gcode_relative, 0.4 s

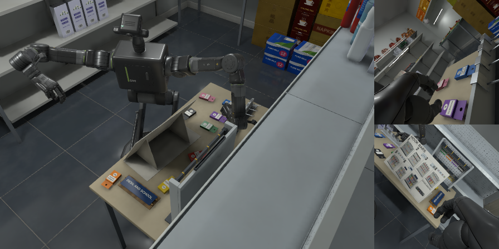R 408 -316 346, 2 8 -100, 27 96 8, 30, tips 15 37 124, 21 83 125, 0 83 126, -9 33 67, -19 34 61. L 135 511 86, -42 -32 -85, 87 14 -48, 24, tips 18 -53 119, 21 -95 126, 4 -89 126, -10 -33 67, -20 -34 60. Base. Camera 1397 464 1279, -69 -10 -71, -15 99 0

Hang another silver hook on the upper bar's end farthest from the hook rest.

T2 G91 G1 X-12.1 Y34.3 Z2.2 A3.5 B-1.4 C15.5 S24.2
